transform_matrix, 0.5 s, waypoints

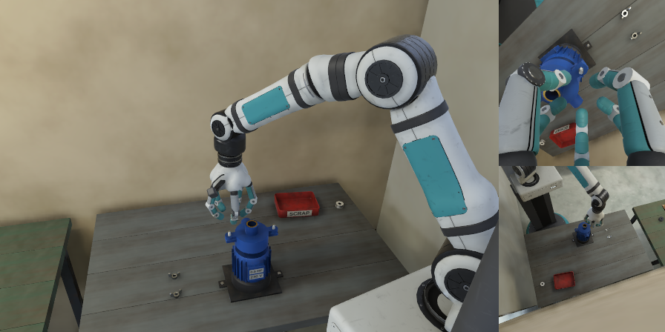R 558 243 254, -2 1 -100, 98 -21 -2, 47, tips 0 -36 146, 28 -9 146, 17 24 146, -17 23 146, -28 -9 146. Base. Camera -203 558 890, 77 -37 -52, -43 -90 1
matrix: 0.206 0.978 -0.022 0.558 0.978 -0.206 0.014 0.243 0.009 -0.025 -1.000 0.254; gripper: 0.047; thumb: 0.000 -0.036 0.146; index: 0.028 -0.009 0.146; middle: 0.017 0.024 0.146; ring: -0.017 0.023 0.146; little: -0.028 -0.009 0.146
base: 0.000 0.000 0.000

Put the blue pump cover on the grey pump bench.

matrix: 0.206 0.979 -0.003 0.531 0.979 -0.206 0.006 0.194 0.005 -0.004 -1.000 0.239; gripper: 0.048; thumb: 0.000 -0.032 0.146; index: 0.031 -0.010 0.146; middle: 0.019 0.026 0.146; ring: -0.019 0.026 0.146; little: -0.030 -0.010 0.146
